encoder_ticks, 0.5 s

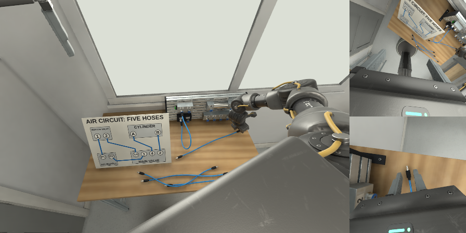R joints 55 59 -102 72 -52 -32 17, 391 -645 42, -2 -47 -88, -100 3 0, 30. L joints 163 1 -139 95 -34 68 -172, 450 81 678, 0 0 -100, 0 -100 0, 110. Torso joints 917. Base. Head -27 51. Camera 118 -35 807, 56 -29 -78, -46 -89 0
2669,2725,891,2872,1451,1688,2241,30,3897,2055,464,3130,1664,2827,86,110,917,0,0,2048,1740,2628

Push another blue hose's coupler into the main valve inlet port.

2637,2684,891,2799,1484,1710,2234,30,3897,2055,464,3130,1664,2827,86,110,917,0,0,2048,1741,2627
